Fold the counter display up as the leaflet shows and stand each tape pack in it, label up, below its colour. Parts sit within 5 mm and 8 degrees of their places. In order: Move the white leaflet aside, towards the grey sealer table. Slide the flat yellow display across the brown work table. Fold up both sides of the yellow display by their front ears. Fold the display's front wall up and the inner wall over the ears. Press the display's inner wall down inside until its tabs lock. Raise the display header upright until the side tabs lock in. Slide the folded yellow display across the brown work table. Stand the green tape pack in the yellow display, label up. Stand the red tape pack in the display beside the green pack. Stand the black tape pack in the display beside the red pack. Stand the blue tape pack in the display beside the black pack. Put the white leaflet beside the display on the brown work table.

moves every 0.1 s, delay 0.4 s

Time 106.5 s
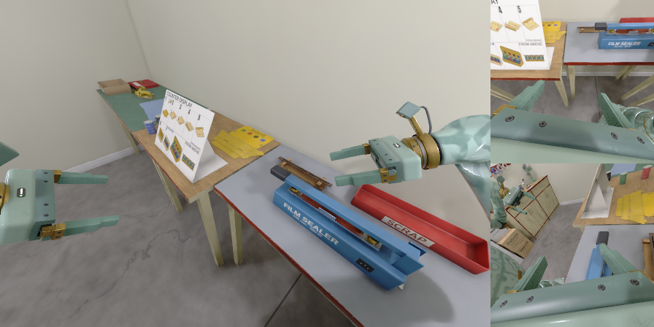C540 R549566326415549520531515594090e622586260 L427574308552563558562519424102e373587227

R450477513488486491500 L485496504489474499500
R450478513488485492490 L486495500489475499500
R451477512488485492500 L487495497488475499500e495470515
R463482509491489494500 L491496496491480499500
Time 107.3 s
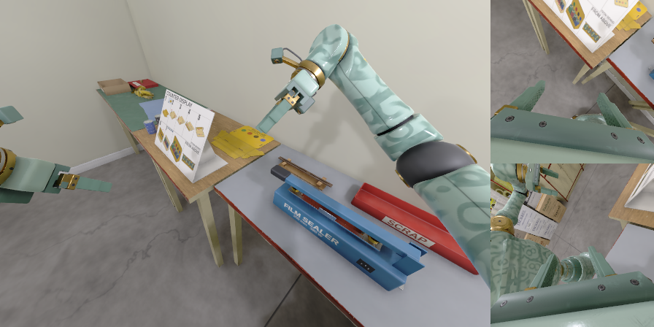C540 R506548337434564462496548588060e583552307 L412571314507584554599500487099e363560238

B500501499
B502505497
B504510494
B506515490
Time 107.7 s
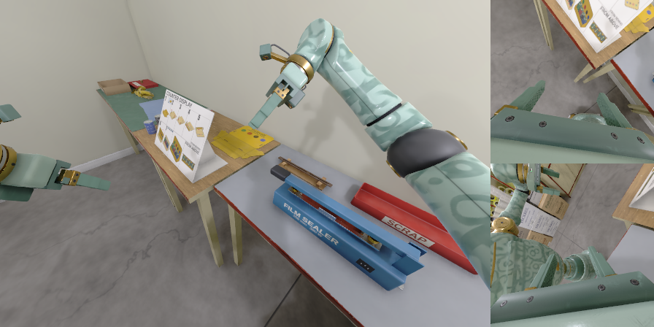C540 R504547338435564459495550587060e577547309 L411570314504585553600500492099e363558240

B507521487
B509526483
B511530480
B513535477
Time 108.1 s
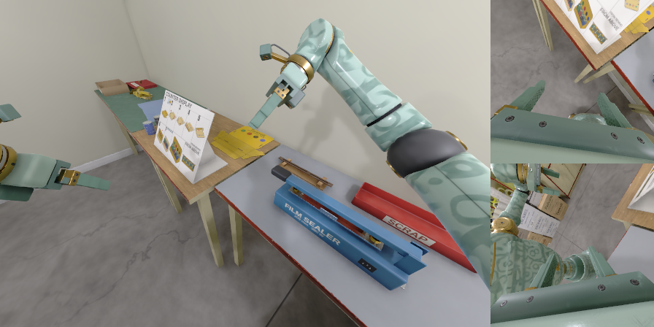C540 R504547338435564460495550587060e576547309 L411570314504585553600500492099e363558241

B515539475
B517543472
B518547469
B519551467
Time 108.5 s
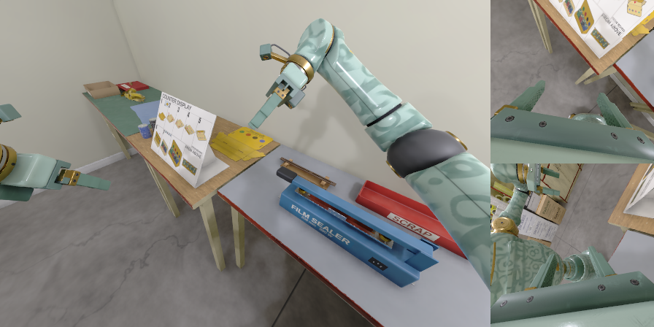C540 R504547338435564460496550587060e577547309 L411570314504585553600500492099e363559241

B521554465
B523557463
B523560461
B524562459
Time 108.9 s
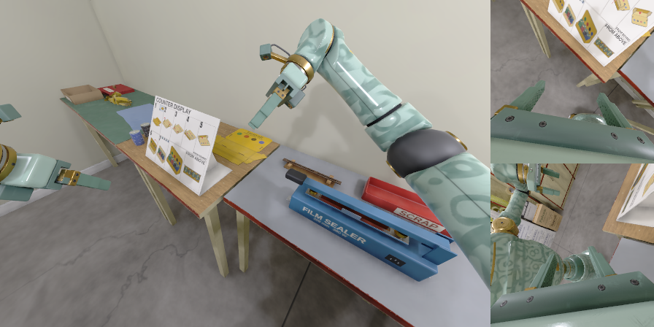C540 R504547338435564460496550587060e577547309 L411570314504585553600500492099e363558240

B525564458
B526565458
B526566457
B527567456
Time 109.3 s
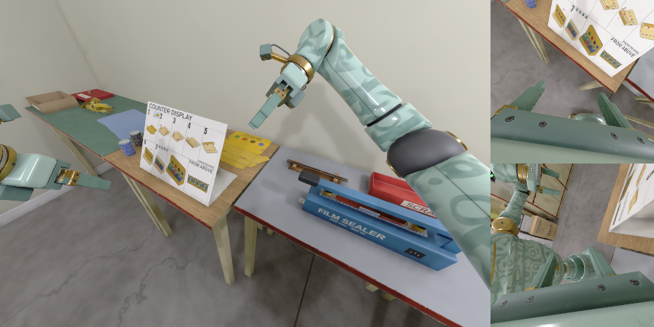C540 R504547338435564460496550587060e579547309 L411571314504585553600500492099e366558237

B527568456
B526567456
B526566456
B526566457
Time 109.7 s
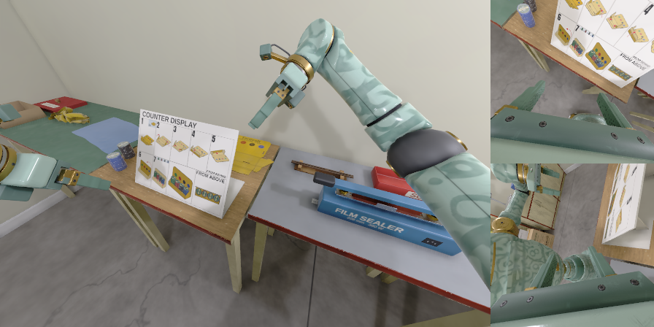C540 R504547338435564460496550587060e577547309 L411571314504585553600500492099e363558240

B526565458
B525563459
B524560460
B523558462
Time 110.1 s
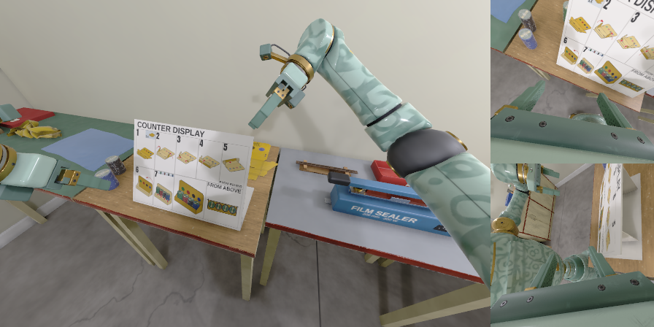C540 R504547338435564460496550587060e579547309 L411571314504585553600500492099e367558237

B521555464
B520553466
B519549468
B517545471
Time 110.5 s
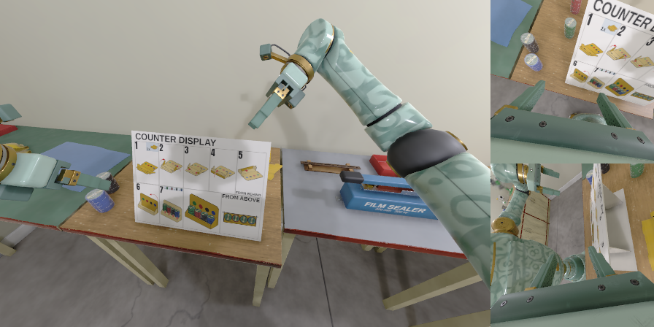C540 R504547338435565460496550587060e579547309 L411571314504585553600500492099e366558237

B515541473
B514537476
B512533479
B510528482
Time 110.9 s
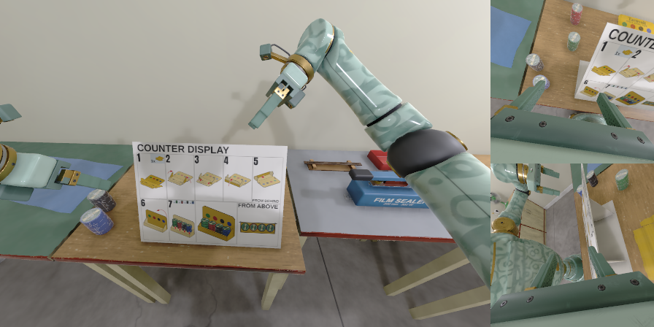C540 R504547338435565460496550587060e579547309 L411571314504585553600500492099e366558238

B509522485
B507517489
B504513492
B502508495
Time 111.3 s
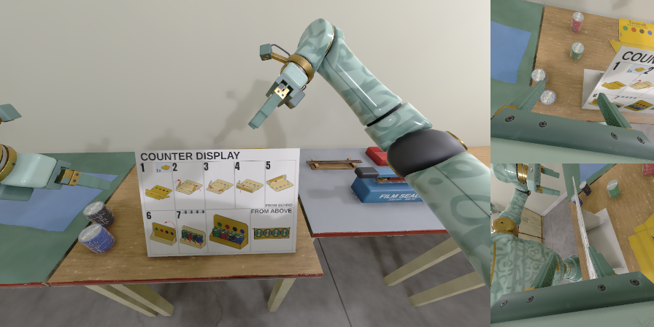C540 R504547338435565460496550587060e577547309 L411571314504585553600500492099e364558240

hold
hold
hold
hold
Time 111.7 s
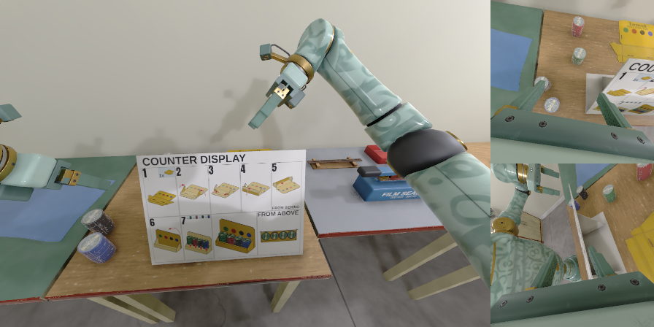C540 R504547338435564459496550587060e577547309 L411571314504585553600500492099e364558240

hold
R486516499
R473533499500499500497
R467538495
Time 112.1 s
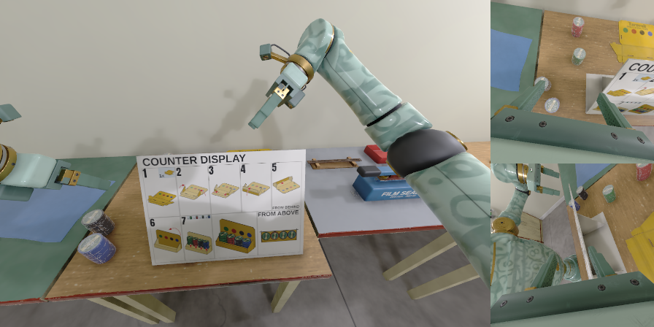C540 R504547338435564460496550587060e577547309 L411570314504585553600500492099e363558240

R468535491500500500487
R473529487
R479522486
R488512491
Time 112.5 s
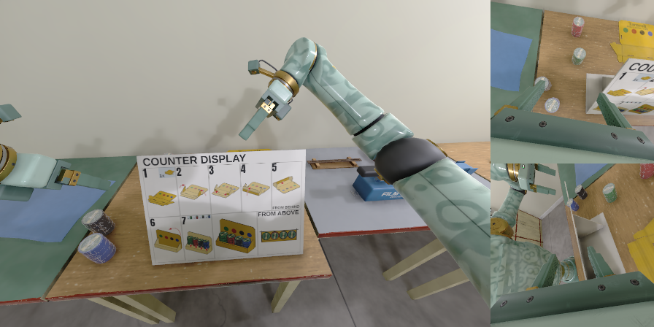C540 R496557337436564459495550586057e573552310 L411571314504585553600500492099e363558240

hold
hold
R501499500500500500460
R500499500500499500460
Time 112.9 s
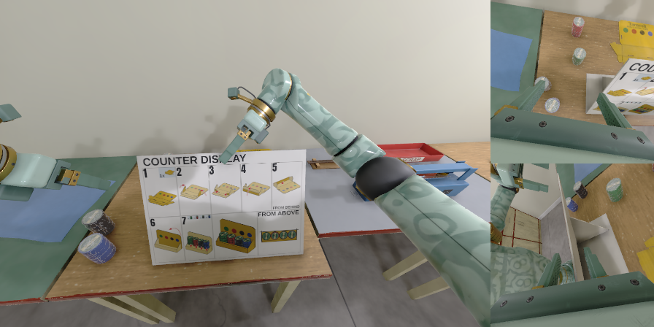C540 R485569332436564459495550586044e568562309 L411571314504585553600500492099e363558240

R500499499500499500474
hold
hold
hold
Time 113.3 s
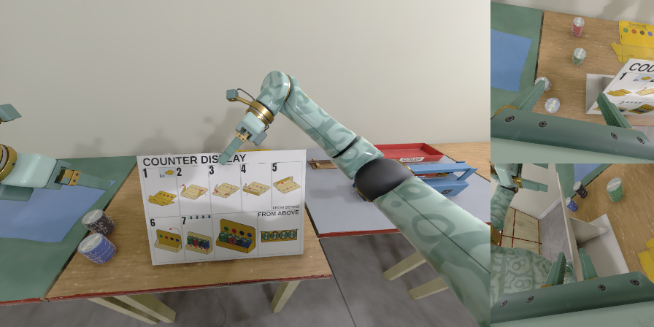C540 R485569332436564459495550586026e568563309 L411571314504585553600500492099e363558240

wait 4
R506482502500503500500
R513468506500507500500
R525472512500513500500e519496498
R536485519500519501500 L503501501
R543492523499522501500 L518508511501499500500
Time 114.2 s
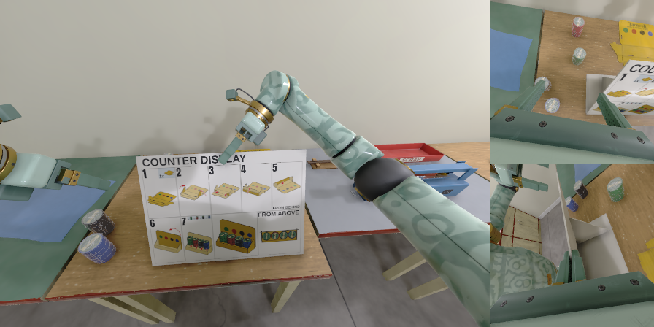C540 R485569332436565458494550586003e567562309 L411571314504585553600500492099e363558240

R545493523499522501500 L533516521502498500500
R545493524499522500500 L540519526502498500500e518515545
R545494524499522500500 L541519526502499500500e519505542
R544493523500523500500 L541518525503499500500e520500539
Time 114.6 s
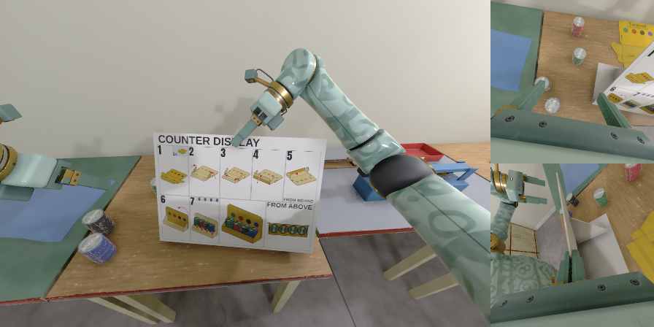C540 R495558338429565473512549586003e576561308 L411571314504585553600500492099e364559241

R545493524500523500500 L541519525503498500500e521499537
R546494525499522500500 L540520525503498500500e522495536
R545495525499523501500 L540520526503499500500e523488534
R545496524500523501500 L540519526503499499500e524482533
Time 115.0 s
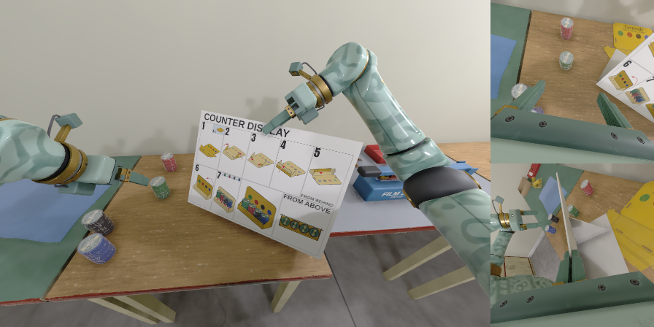C540 R512556347424565495537550578003e591563302 L425578323503584555600500494099e371564259

R546497523500523500500 L540518525503498499500e528481533
R546499524500523500500 L540519525502498499500e532485532
R546498525500523500500 L540520526502498499500e536488530
R546499524500523501500 L540520525503499499500e538492527
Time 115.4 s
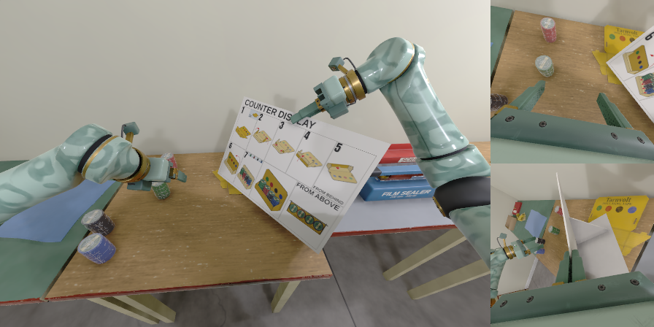C540 R535554360428565526565550557003e602563296 L445588336501581558600501497099e381562276

R542498522500521501500 L540519525503499499500e541496524
R525499512500512500500 L540519525502498499500e544500521
L540519525502498499500e546503518
R499499499 L540520525502499499500e547501515
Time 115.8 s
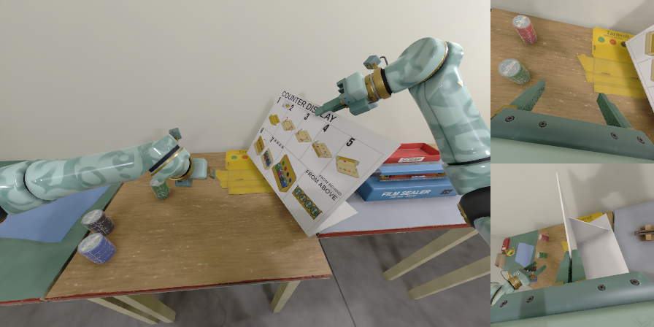C540 R556553371442565550582550530003e609563291 L463597348499579561600501500099e395555290

L541520525502499499500e551497513
R499498499500500501500 L541520525503498499500e553497509
L540519525503498499500e556499505
L539519524502499499500e559502500
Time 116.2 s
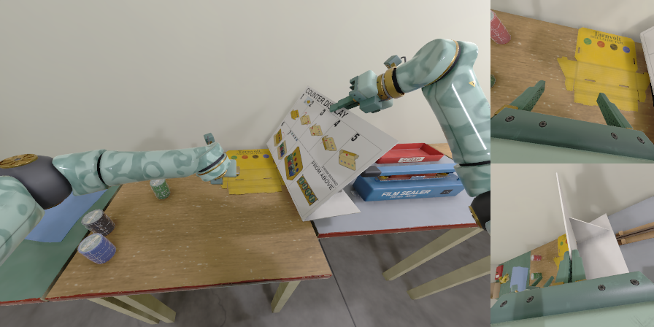C540 R568554377454565561586549513003e611563290 L480605360497577564600501503099e415554300

L536517521502499499500e556506494
L522509512e534506495
L507503503e510503498
hold
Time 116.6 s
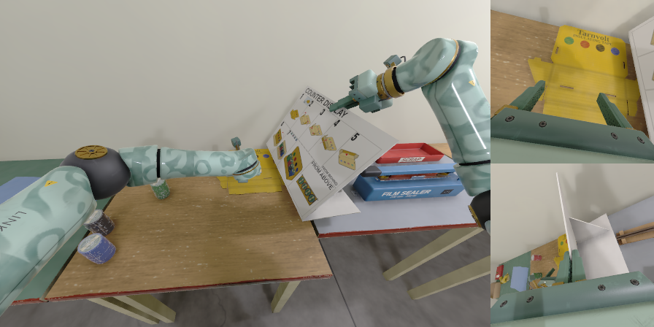C540 R568553377453565560586550513003e610562290 L498614372495574567600501506099e439552304

R499498499500500501500
hold
L501500499
L500508501
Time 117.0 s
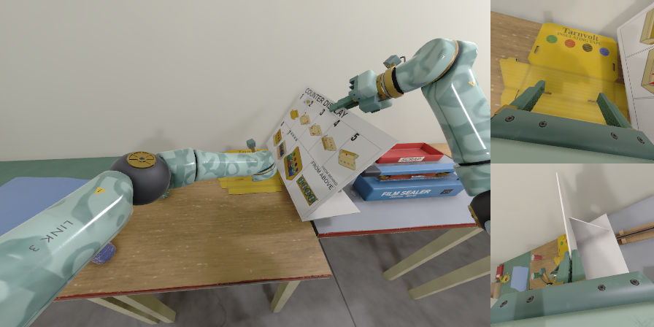C540 R567554377453565560586550513003e610562290 L508619378495573568600501507099e454554302

L500522504
L500526504500499500500
L501519502
L500509500
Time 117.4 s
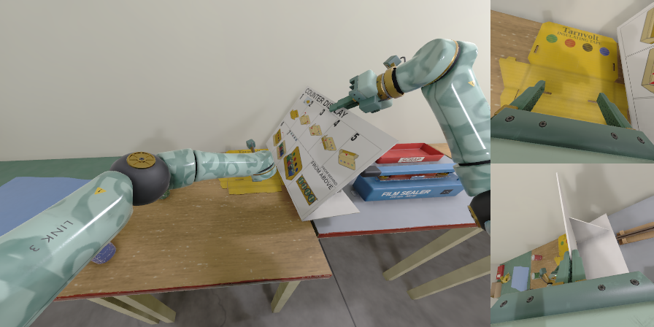C540 R568554377453565560586550513003e610563290 L508619378495573568600501507099e454554302

L499507499
L498507493499500500491
L496507483498500500500
L490507469495500500500
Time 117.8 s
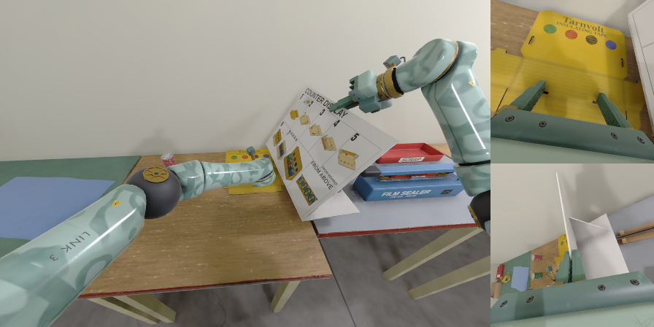C540 R567554377453565560586550513003e610563290 L508627380495573568600500507099e458561300

L482506457493500500500
L477506451492500499500
R498498499 L475506450492500499500
R494498499 L475506450492499500500
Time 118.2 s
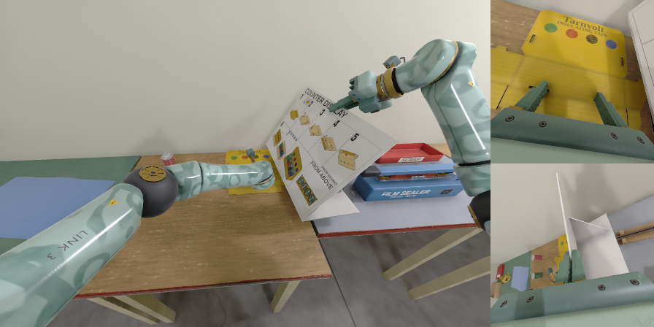C540 R567554377453565560586550513003e610563290 L508628377495572569600500507090e455560301

R486499499500499500500 L476506449492499500500
R481499500500498501500 L475506449492499499500e473490499
R480498500500498501500 L475506450491499499500e475491498
R482499500500498500500 L475506450491499499500
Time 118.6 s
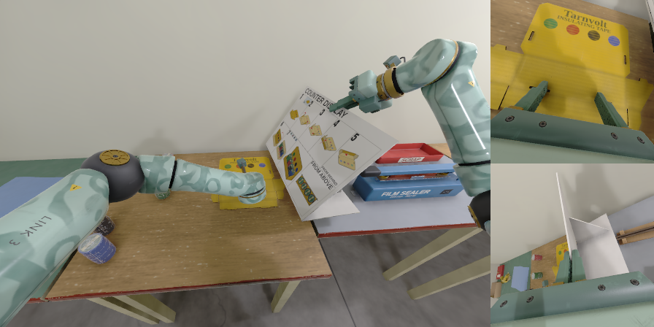C540 R567554377453565560586550513003e610563290 L500628359496578563600500506090e440554304

R482501499 L475506450491499499500
R483504499500499501500 L475506450491499499500
R485509499500498501500 L472506450491499499500
R486511499 L470506453491499499500
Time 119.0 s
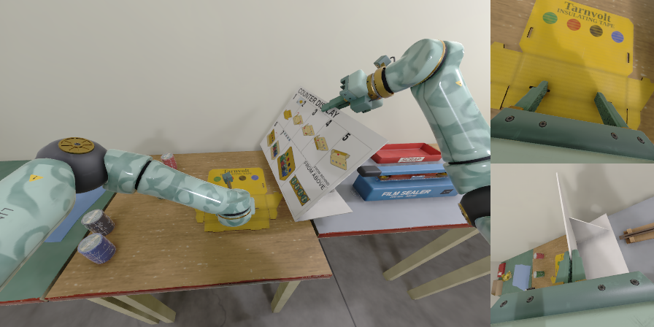C540 R560553377452564559585550515003e608563292 L490628338497583556600500506090e428548304

R487512499500499500500 L467506454491498499500e471500490
R501498500 L500500501500500500500
R507491500499500501500 L500500500500500500500
L500500500
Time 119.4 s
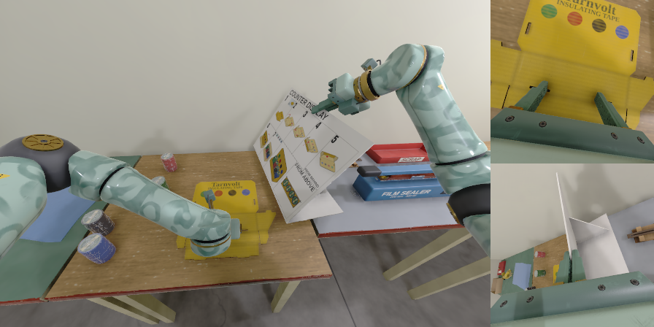C540 R553556377450564558585550517003e605565294 L480628317497588548600500505090e418546302

hold
L499500499
R500500500
R497506499501500501500 L496501493498499500500
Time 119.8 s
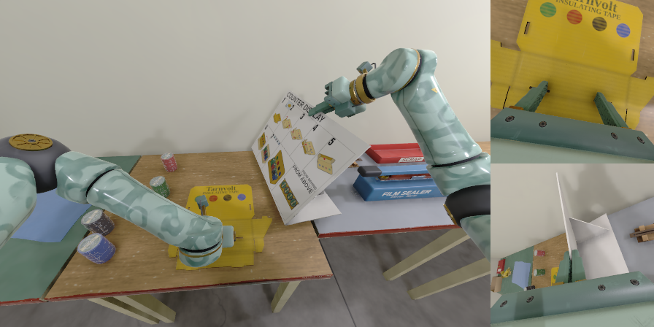C540 R552557377450565557585550517003e605565294 L477628314497589546600501505089e416545301

R492514499 L492503486496499499500
R493521499500499500500 L487503481495499499500
R496523499 L483503478495499500500
R498519499 L482503478496499500500
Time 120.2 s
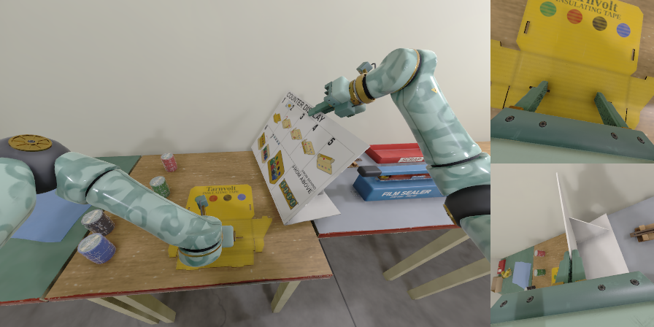C540 R552557377450565558585550517003e605565294 L477628314497589546600500505090e416545301

R499513499 L482503478496500499500
R500506499 L481503477496500499500
L481503478495499500500
L488503485
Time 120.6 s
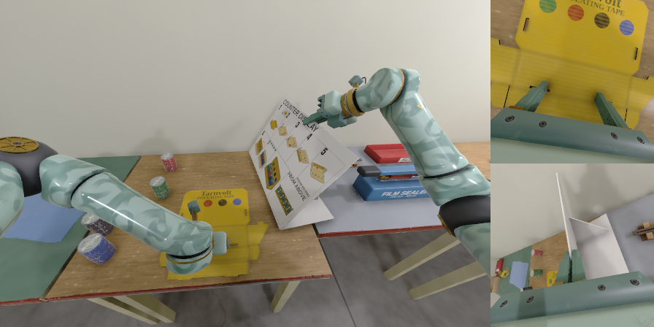C540 R549566377450564558585550518003e604571292 L472628307497591541600500507090e411546299

L495503493
hold
hold
R499502500501500500540 L500503490495500500500
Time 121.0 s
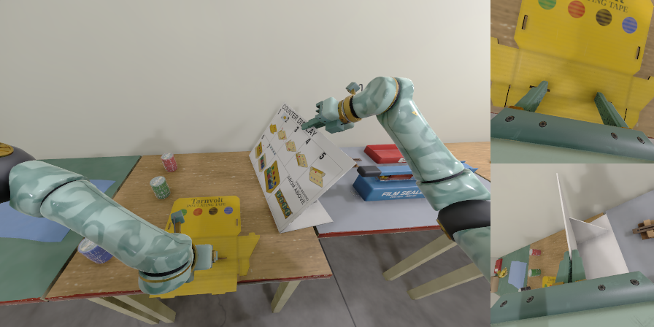C540 R550569378450564558585550518003e604573291 L466628299498593537600500506090e404546296

R500500499501500500540 L500503482492499499500e499502499
R506492493501501500540 L501504480492499499500
R513482485501501500515 L501503482492500499500
R516474480 L500501488494500499500
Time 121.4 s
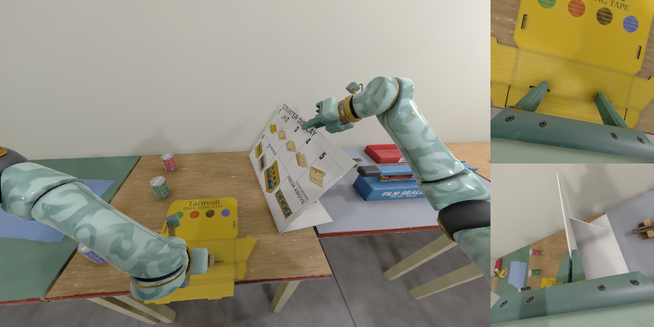C540 R550569378450564558585550518003e604573291 L464628296497593535600500507090e403546296

R517470479 L500498496495500500500
R517467480 L500487503491500499500
R514467483 L499476506486500499500
R508479490 L499471506484500499500
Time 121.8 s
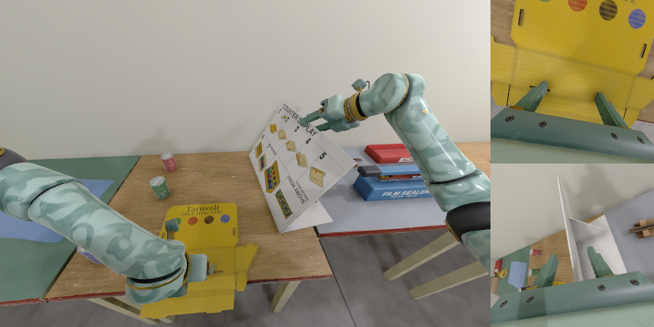C540 R552565374450564559585550518056e607571289 L464628289498597525600500507090e402546295

R502493497499499500500 L500471505484499498500
L501482503490500499500
L500494501
R500500499 L500499499499500500500
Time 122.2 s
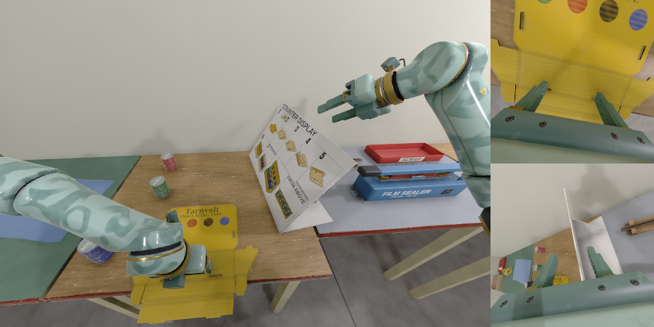C540 R559551366450564559585550518056e614564286 L464623289498599511600501507090e398542293

L500500499
hold
hold
hold
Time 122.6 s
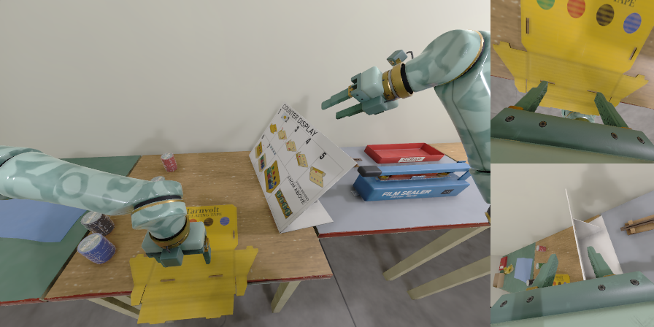C540 R560550365450564558585550518056e614563286 L464615291500600496600500507090e395538290

hold
hold
R499500500
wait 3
B498501500
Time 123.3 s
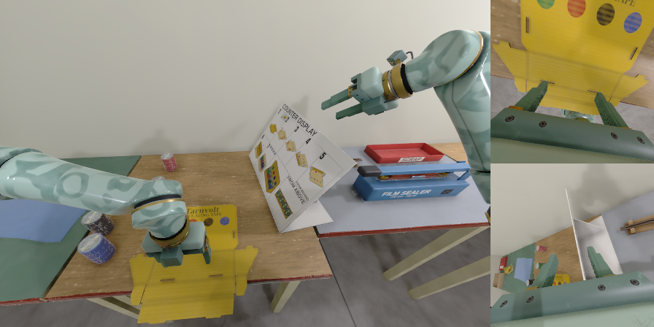C540 R560550365450564558585550518056e614563286 L464615291500600496600500507090e395538290

B491505501
R500499498 B482511501
B472517502
B464521502
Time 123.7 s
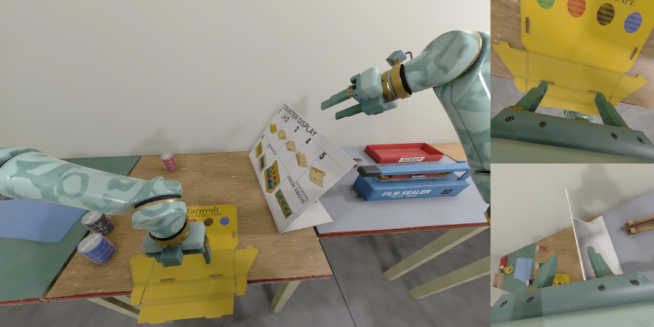C540 R560550365450564558585550518056e614563286 L464615291500600496600500507090e395538290

B459525503
B455527503
B452528503
B452529503
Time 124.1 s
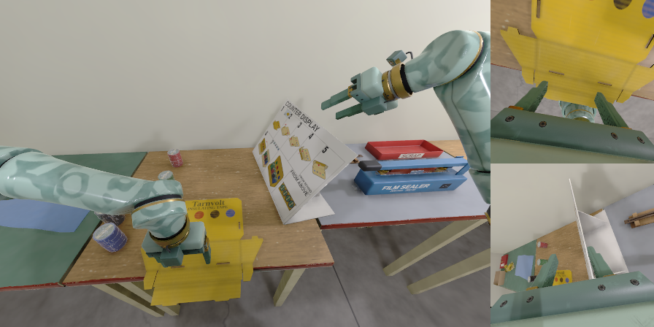C540 R560550365450564558585550518056e615563288 L464615291500600496600500507090e396538292

B455528503
B459525503
B464521503
B472517502
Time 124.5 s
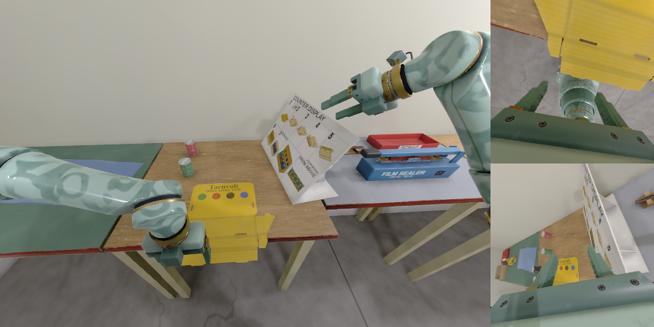C540 R560550365450564558585550518056e616563289 L464615291500600496600500507090e397538293

B481511501
B490506500
hold
hold
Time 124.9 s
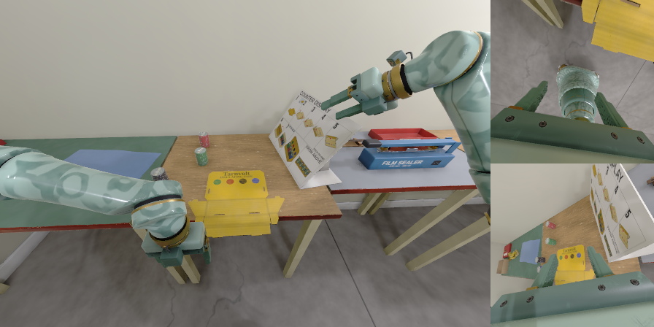C540 R560550365450564558585550518056e616563288 L464615291500600496600500507090e396538292

hold
hold
hold
hold
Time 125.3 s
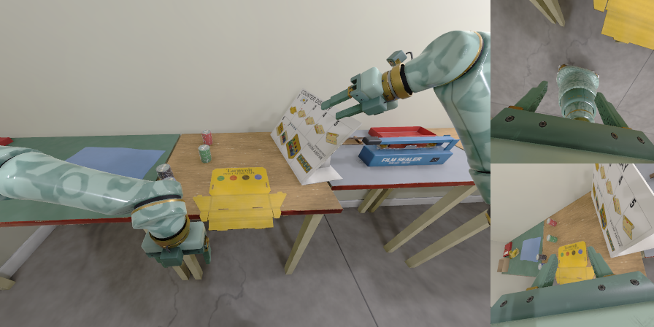C540 R560550365450564558585550518056e614563286 L464615291500600496600500507090e395538290

R504499501503501498479 L503500498499501498460
R521497508516504487500 L518500485493508489460
R538494513529507476469 L533500471488514478460
R539490510535505472500 L540496468487515472473
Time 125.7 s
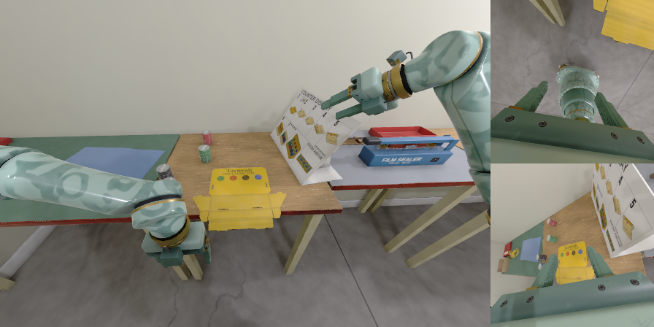C540 R560550365450564558585550518056e614563286 L464615291500600496600500507090e395538290

R528487503536501470500 L542491470488514470500
R511487492535495469500 L541485475491512467500
R494489481533488468500 L540479479493509465500
R474496469529480470500 L538474485495505464500
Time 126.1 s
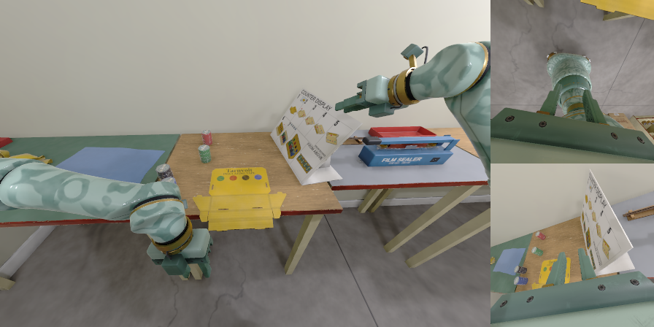C540 R571548369469553579595521523024e619563281 L474615283520596482598479495027e393544289

R458506460524474472500 L536470493498501464500
R451516456519472478500 L531467504501496464500
R450524456513471485500 L525466513503491465500
R453529459507471493500 L517469523505486470500
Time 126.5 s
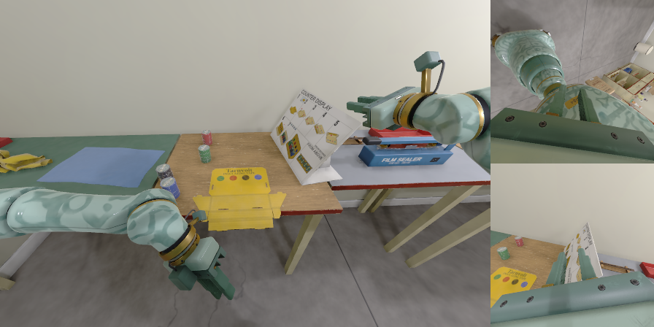C540 R573543364476519595587461530024e628567266 L492608273558573465574434485024e389558285

R458531461503472499500 L510473530506482474500
R470524470500479503500 L504482527505484481500
R485513481497488505500 L499492519503488490500
R490509486496493505500e502484501 L497496513502491495500e498504493
